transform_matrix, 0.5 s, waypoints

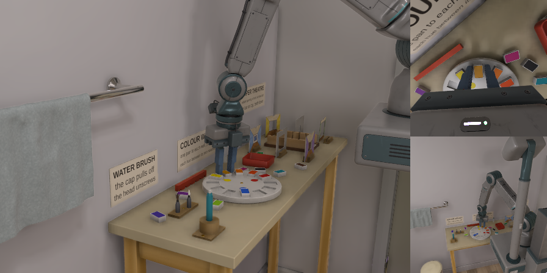R 498 182 31, 8 -4 -100, -51 -86 0, 26. Base. Camera 32 1188 402, 45 -86 -25, -88 -47 1
matrix: 0.856 -0.512 0.077 0.498 -0.510 -0.859 -0.044 0.182 0.089 -0.001 -0.996 0.031; gripper: 0.026
base: 0.000 0.000 0.000

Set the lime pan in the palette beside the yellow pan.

matrix: 0.928 -0.366 0.066 0.479 -0.365 -0.931 -0.021 0.232 0.069 -0.005 -0.998 0.061
